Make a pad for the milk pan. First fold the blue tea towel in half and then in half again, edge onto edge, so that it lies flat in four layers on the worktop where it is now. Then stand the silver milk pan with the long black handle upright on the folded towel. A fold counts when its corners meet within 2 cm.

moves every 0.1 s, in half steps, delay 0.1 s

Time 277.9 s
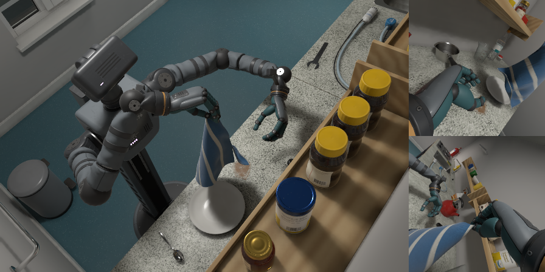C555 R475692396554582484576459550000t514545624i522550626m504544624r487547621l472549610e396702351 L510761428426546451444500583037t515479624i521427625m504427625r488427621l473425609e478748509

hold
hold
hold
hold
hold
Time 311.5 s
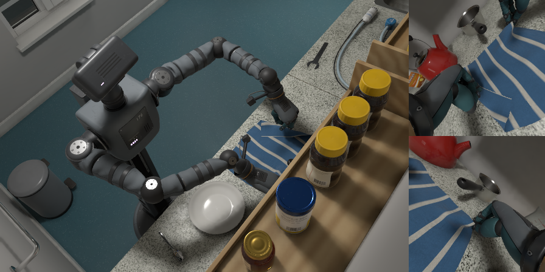C555 R515792387518598497591482462000t516546624i523552626m506544624r487547621l472549610e422741369 L529786447494600507437490577000t521455580i517452625m506456574r490460566l478462560e475739515

L462502483500530500500
L465508483500530500500
L469520485500524500500
L477532489500514500500
L486532495
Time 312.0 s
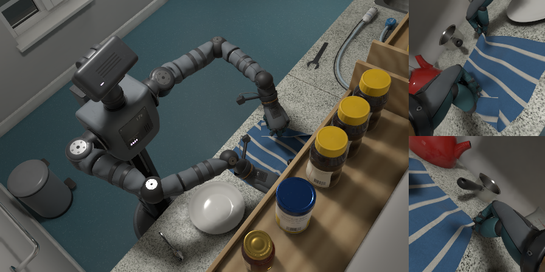C555 R515792387518598497591482462000t516546624i523552626m506544624r487547621l472549610e422741369 L520788443497600509461490592000t521455580i517452625m506456574r490460566l478462560e475739515

L494528499
L497516500500500500500
hold
hold
hold
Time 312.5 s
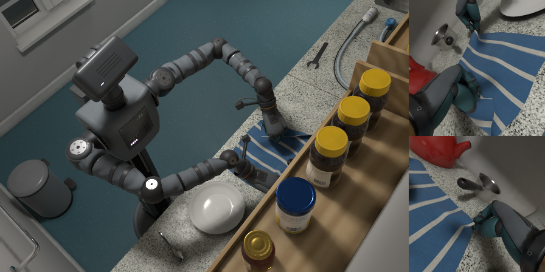C555 R515792387518598497591482462000t516546624i523552626m506544624r487547621l472549610e422741369 L519795442496600509464490593000t521455580i517452625m506456574r490460566l478462560e475740515

hold
L497498502
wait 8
L497500512
L499502528
L497502537
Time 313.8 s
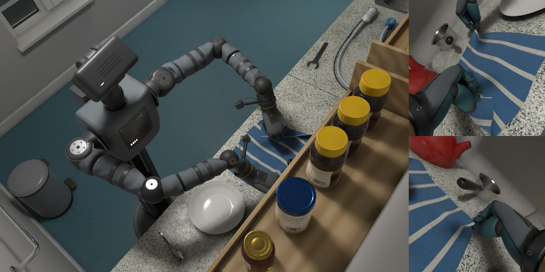C555 R515792387518598497591482462000t516546624i523552626m506544624r487547621l472549610e422741369 L519795444497600509464490593000t521455580i517452625m506456574r490460566l478462560e474739516

L499500538
L499498538
L499498538
L499498538
L499498536
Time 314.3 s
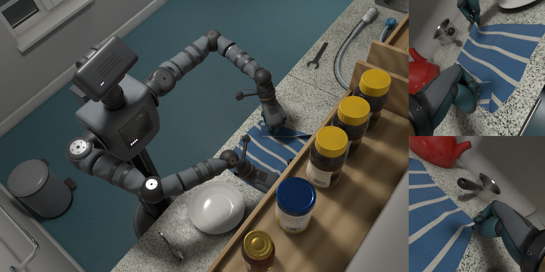C555 R515792387518598497591482462000t516546624i523552626m506544624r487547621l472549610e422741369 L519795454497600509464490593000t521455580i517452625m506456574r490460566l478462560e470735521

L499498523
hold
hold
hold
hold
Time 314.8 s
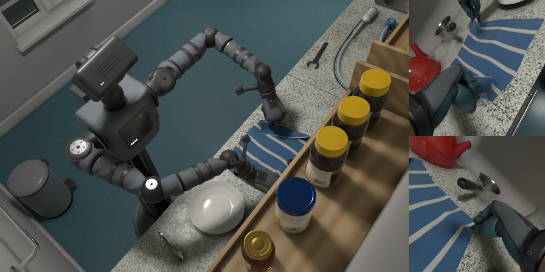C555 R515792387518598497591482462000t516546624i523552626m506544624r487547621l472549610e422741369 L520795459497600509464490593000t521455580i517452625m506456574r490460566l478462560e468732523

L496476498
L495454494
L494456475
L494472455
L494488442
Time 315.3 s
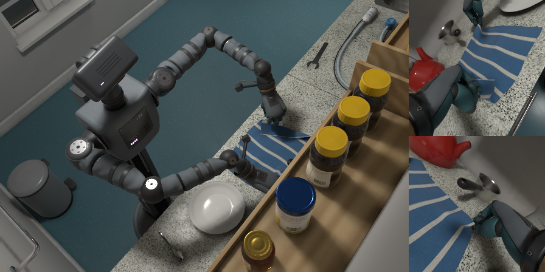C555 R515792388518598497591482462000t516546624i523552626m506544624r487547621l472549610e422741369 L519788457497600509464490593000t521455580i517452625m506456574r490460566l478462560e468732522

L492500439501502502500
L493520450
L495536469
L495538486
L496530495
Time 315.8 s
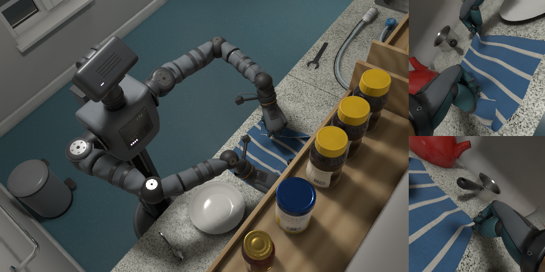C555 R515792387518598497591483462000t516546624i523552626m506544624r487547621l472549610e422741369 L518791443496599510465489593000t521455580i517452625m506456574r490460566l478462560e475740515

L497518500
hold
hold
L496498501
hold
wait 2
